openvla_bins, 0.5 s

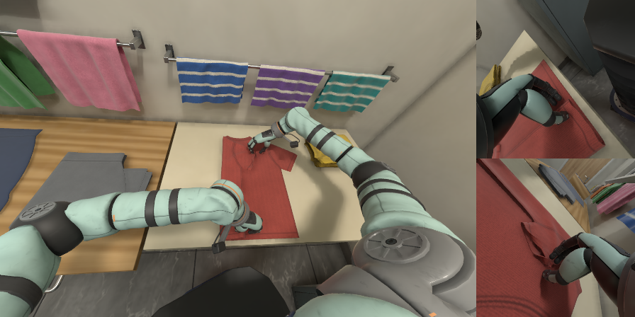R 80 -31 681, -18 62 77, -98 -9 -16, 22, tips 13 22 104, 18 56 105, 4 57 106. L 20 215 477, -24 61 76, -97 -9 -23, 22, tips 13 -22 104, 18 -57 105, 3 -56 105. Base. Head -26 39. Camera 1265, 10 -62 -78

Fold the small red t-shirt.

161 128 132 127 141 125 70 128 128 128 128 128 128 128 128 128 152 128 131 129 144 116 69 128 128 128 128 128 128 128 128 128 128 128 128 128 128
